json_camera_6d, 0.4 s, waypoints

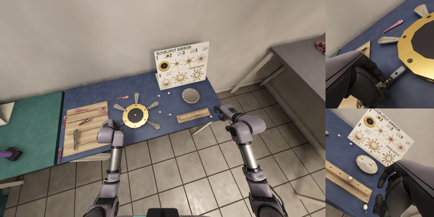R 352 38 698, -3 29 96, -25 -93 27, 4, tips 15 33 108, 22 60 110, 5 43 74, -11 40 66, -27 38 60. L -345 137 788, -1 42 91, 51 78 -35, 17, tips 16 -30 124, 22 -61 125, 5 -63 125, -12 -43 56, -28 -40 50. Base. Head 0 66. Camera 786, 0 -41 -91
{"right": {"position": [0.352, 0.038, 0.698], "rotation": [-0.968, 0.231, -0.103, -0.250, -0.930, 0.268], "gripper": 0.004, "thumb": [0.015, 0.033, 0.108], "index": [0.022, 0.060, 0.110], "middle": [0.005, 0.043, 0.074], "ring": [-0.011, 0.040, 0.066], "little": [-0.027, 0.038, 0.060]}, "left": {"position": [-0.345, 0.137, 0.788], "rotation": [0.860, -0.460, 0.222, 0.510, 0.785, -0.352], "gripper": 0.017, "thumb": [0.016, -0.030, 0.124], "index": [0.022, -0.061, 0.125], "middle": [0.005, -0.063, 0.125], "ring": [-0.012, -0.043, 0.056], "little": [-0.028, -0.040, 0.050]}, "base": [0.000, 0.000, 0.000], "head": [0.001, 1.150]}

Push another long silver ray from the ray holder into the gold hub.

{"right": {"position": [0.352, 0.038, 0.698], "rotation": [-0.968, 0.231, -0.103, -0.250, -0.930, 0.268], "gripper": 0.004, "thumb": [0.015, 0.033, 0.108], "index": [0.022, 0.061, 0.110], "middle": [0.005, 0.043, 0.075], "ring": [-0.011, 0.040, 0.067], "little": [-0.027, 0.037, 0.059]}, "left": {"position": [-0.344, 0.135, 0.787], "rotation": [0.869, -0.443, 0.222, 0.495, 0.795, -0.352], "gripper": 0.003, "thumb": [0.016, -0.038, 0.122], "index": [0.022, -0.057, 0.124], "middle": [0.005, -0.058, 0.123], "ring": [-0.012, -0.043, 0.056], "little": [-0.028, -0.040, 0.050]}, "base": [0.000, 0.000, 0.000], "head": [0.001, 1.150]}
